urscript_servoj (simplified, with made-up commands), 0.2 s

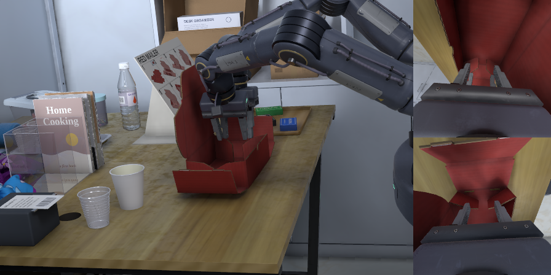R joints -4 49 19 72 -32 68 -56, 570 -89 826, 1 7 -100, -100 5 -1, 57. L joints 2 55 36 69 -27 63 -58, 568 -19 844, -1 -43 -90, 100 -2 -1, 55. Torso joints 387. Base. Camera 160 1603 1296, 27 -93 -26, -96 -25 -10
right: servoj([-0.0696, 0.8593, 0.3240, 1.2503, -0.5565, 1.1942, -0.9850])
right: rq_move(124)
left: servoj([0.0324, 0.9676, 0.6251, 1.2075, -0.4687, 1.0929, -1.0130])
left: rq_move(128)
set_torso([0.387])
set_base([0.000, 0.000, 0.0000])

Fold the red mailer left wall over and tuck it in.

right: servoj([-0.0685, 0.8675, 0.3240, 1.2505, -0.5547, 1.1916, -0.9860])
right: rq_move(125)
left: servoj([0.0465, 0.9234, 0.6206, 1.1773, -0.4098, 1.1612, -0.9299])
left: rq_move(36)
set_base([0.000, 0.000, -0.0005])
